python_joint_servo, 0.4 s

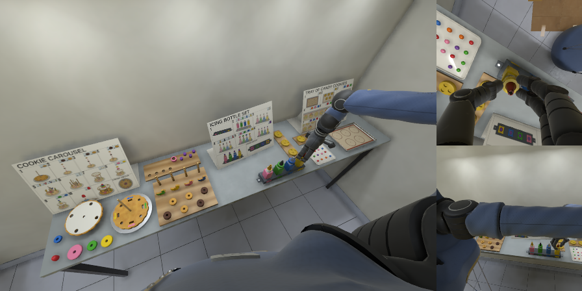R joints 90 82 -115 107 -62 -7 -11, 559 -630 120, 4 3 -100, -56 83 0, 24, tips 0 -23 177, 15 23 178, -15 24 179. Torso joints 873. Base. Head -15 50. Camera 137 -21 885, 61 -16 -77, -26 -97 0
arm.servo_j([1.563, 1.433, -2.011, 1.861, -1.089, -0.117, -0.198])
arm.gripper.move(0.024)
arm.move_thumb(0.000, -0.023, 0.177)
arm.move_index(0.015, 0.023, 0.178)
arm.move_middle(-0.015, 0.024, 0.179)
torso.move(0.873)
base.move(0.000, 0.000, 0.000)
head.move(-0.260, 0.874)

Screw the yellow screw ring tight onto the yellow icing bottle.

arm.servo_j([1.536, 1.435, -1.986, 1.879, -1.096, -0.161, 0.591])
arm.gripper.move(0.009)
arm.move_thumb(0.000, -0.011, 0.173)
arm.move_index(0.015, 0.014, 0.175)
arm.move_middle(-0.015, 0.013, 0.175)
head.move(-0.257, 0.874)
